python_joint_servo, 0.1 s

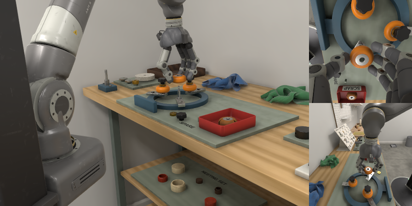R joints 2 31 -6 80 -20 79 2, 679 -67 128, 3 -2 -100, 85 -53 4, 51, tips 0 -35 176, 30 30 177, 0 39 179, -30 30 177. Torso joints 670. Base. Camera -459 -531 390, 86 43 -28, 43 -90 -6
arm.servo_j([0.026, 0.539, -0.106, 1.398, -0.356, 1.387, 0.030])
arm.gripper.move(0.051)
arm.move_thumb(0.000, -0.035, 0.176)
arm.move_index(0.030, 0.030, 0.177)
arm.move_middle(0.000, 0.039, 0.179)
arm.move_ring(-0.030, 0.030, 0.177)
torso.move(0.670)
base.move(0.000, 0.000, 0.000)

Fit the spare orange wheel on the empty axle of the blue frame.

arm.servo_j([0.028, 0.541, -0.104, 1.404, -0.349, 1.375, 0.033])
arm.gripper.move(0.036)
arm.move_thumb(0.000, -0.029, 0.174)
arm.move_middle(0.000, 0.031, 0.177)
